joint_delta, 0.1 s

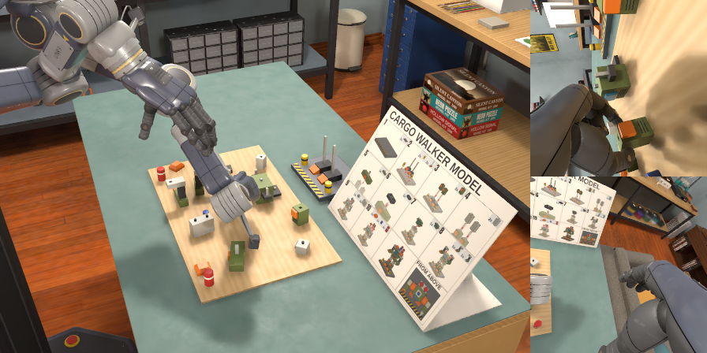R joints -66 83 51 102 -71 -97 -25, 483 -62 411, 0 0 -100, 100 0 0, 96, tips 15 -12 123, 21 106 124, 4 106 125, -13 107 122, -28 104 102. L joints 4 59 -97 38 41 -112 82, 469 234 47, -64 42 -64, -55 -84 0, 18, tips 15 -24 124, 15 -69 126, 6 -44 75, -10 -40 66, -22 -39 59. Torso joints 698. Base. Camera 827 -809 914, -20 78 -59, 97 25 -1

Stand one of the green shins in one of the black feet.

L500500500500500500500495t500497500i500505500m500500499r500500500l500500500 B500500500
